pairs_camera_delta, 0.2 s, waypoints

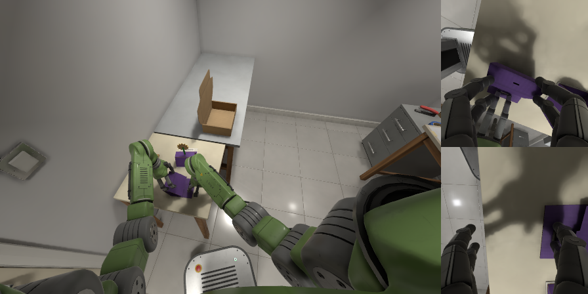R -93 224 874, 3 60 80, -99 -9 10, 126, tips 18 -74 147, 18 74 147, -18 74 146, -18 -74 147. L -257 167 837, 21 61 77, -27 -72 64, 68, tips 18 42 146, 18 -42 146, -18 -42 147, -18 42 146. Base. Camera 850, 0 -60 -80

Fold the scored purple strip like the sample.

R: position x=+3 y=+4 z=+3 rotation rx=-0.3 ry=+1.0 rz=-1.3 grip=-9 thumb thumb_x=+0 thumb_y=+0 thumb_z=+0 index index_x=+0 index_y=-6 index_z=+3 middle middle_x=+0 middle_y=-6 middle_z=+2 ring ring_x=+0 ring_y=+0 ring_z=+0 | L: position x=+2 y=+3 z=+1 rotation rx=-0.2 ry=+0.4 rz=-0.3 grip=+1 thumb thumb_x=+0 thumb_y=+0 thumb_z=+0 index index_x=+0 index_y=-1 index_z=+1 middle middle_x=+0 middle_y=+0 middle_z=+0 ring ring_x=+0 ring_y=+0 ring_z=+0 | base forward=+0 left=+0 turn_left=+0.0
